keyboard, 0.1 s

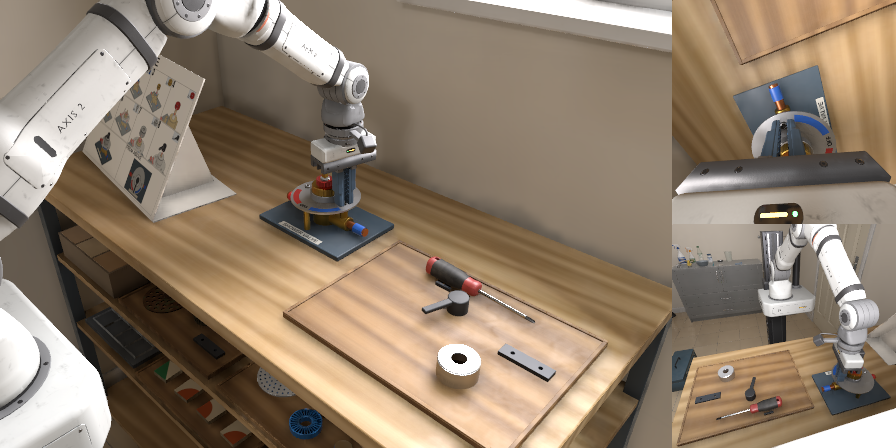R 10 560 1012, 1 100 1, -85 1 -52, 9. Base. Camera 639, 0 52 85, 100 1 0

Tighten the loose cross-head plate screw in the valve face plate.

> e7 x9
